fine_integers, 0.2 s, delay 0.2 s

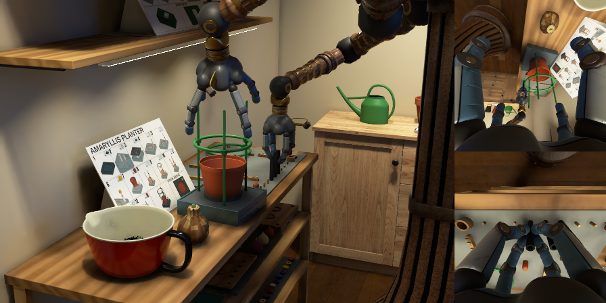R 542 -94 70, 0 0 -100, 60 80 0, 13, tips 0 -15 179, 16 0 179, 0 17 179, -18 0 179. L 404 561 399, 13 -37 -92, 46 85 -28, 195, tips 0 110 179, 110 0 179, 0 -110 179, -110 0 179. Base. Camera -415 1949 775, 48 -83 -29, -86 -50 0
54232,-9434,7040,9991,29777,-61,1290,0,-1527,17933,1607,29,17916,24,1722,17942,-1755,-22,17889,40371,56066,39864,6462,28106,-5021,19540,0,10962,17877,10992,-12,17931,-3,-10954,17905,-10990,-6,17906,0,0,0

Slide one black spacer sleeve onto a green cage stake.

54229,-9436,7034,9992,29778,-63,0,0,-167,17214,-228,27,16888,26,-191,16880,58,-25,16966,40382,56074,39856,6464,28095,-5009,19540,0,10889,17929,10984,-12,17938,-2,-10947,17911,-10981,-6,17913,-8,-8,0
